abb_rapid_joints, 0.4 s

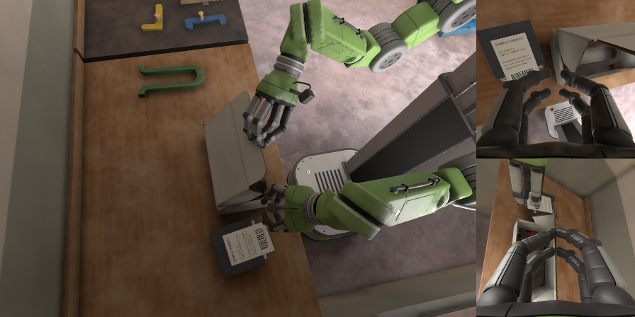R joints -10 -19 60 86 65 -102 38, 542 22 247, 47 64 -61, 80 -1 60, 0, tips 18 -3 145, 18 6 146, -18 6 146, -18 -7 146. L joints 5 -33 85 61 53 -111 114, 531 162 151, 37 -26 -89, -22 -96 19, 13, tips 19 15 147, 18 -15 146, -18 -15 146, -18 14 146. Torso joints 773. Base. Camera 658 278 803, -10 -36 -93, -98 19 3
T_ROB_R: MoveAbsJ [-9.7,-19.1,60.0,86.0,65.4,-102.2,38.2], vmax, fine, tool0;
T_ROB_R: g_MoveTo 0.0;
T_ROB_R: Set_thumb [18.3,-2.9,145.3];
T_ROB_R: Set_index [18.4,6.4,146.0];
T_ROB_R: Set_middle [-18.4,5.6,145.8];
T_ROB_R: Set_ring [-18.4,-6.9,145.6];
T_ROB_L: MoveAbsJ [5.0,-32.7,84.7,60.6,53.5,-111.4,114.2], vmax, fine, tool0;
T_ROB_L: g_MoveTo 13.4;
T_ROB_L: Set_thumb [18.6,14.7,146.6];
T_ROB_L: Set_index [18.4,-14.6,146.4];
T_ROB_L: Set_middle [-18.4,-15.0,146.4];
T_ROB_L: Set_ring [-18.4,14.5,146.4];
Set_torso [772.6];
Set_base [0.0,0.0,0.0];

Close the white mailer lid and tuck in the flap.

T_ROB_R: MoveAbsJ [-10.8,-24.6,52.6,96.4,58.0,-86.2,23.0], vmax, fine, tool0;
T_ROB_R: Set_thumb [18.3,19.5,130.5];
T_ROB_R: Set_index [18.4,-26.8,123.0];
T_ROB_R: Set_middle [-18.4,-27.3,122.7];
T_ROB_R: Set_ring [-18.4,26.8,122.7];
T_ROB_L: MoveAbsJ [9.7,-3.5,72.9,37.4,57.9,-108.7,109.5], vmax, fine, tool0;
T_ROB_L: g_MoveTo 13.7;
T_ROB_L: Set_thumb [18.6,14.5,146.4];
T_ROB_L: Set_index [18.4,-14.8,146.3];
T_ROB_L: Set_middle [-18.4,-14.6,146.3];
T_ROB_L: Set_ring [-18.4,14.7,146.4];
